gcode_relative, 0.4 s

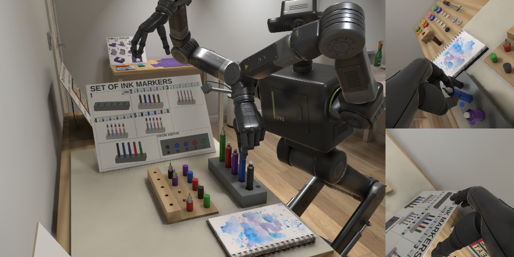R 449 -339 372, 0 0 -100, 100 0 0, 96, tips 15 -12 123, 21 106 124, 4 106 125, -13 107 122, -28 104 102. L 413 83 139, -1 0 -100, -45 -89 0, 3, tips 15 -34 124, 17 -61 125, 6 -44 66, -10 -40 59, -21 -40 54. Base. Camera 1026 709 536, -54 -77 -35, -81 58 -2

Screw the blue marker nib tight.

T1 G91 G1 X0.5 Y0.1 Z-0.2
T2 G91 G1 X0.0 Y0.7 Z0.2 A-0.3 B0.2 C-45.7 S0.0
T2 M100 (middle) 0.1 -1.1 -3.2
T2 M100 (ring) -0.8 -1.6 -2.5
T2 M100 (little) -0.5 -1.0 -1.2
